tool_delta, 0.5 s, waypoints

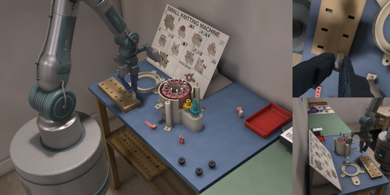R -139 1064 1371, 1 100 0, 82 -1 57, 12. Base. Camera 1160, -5 63 77, 100 8 0

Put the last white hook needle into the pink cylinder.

R458517434500501407488 B500500500
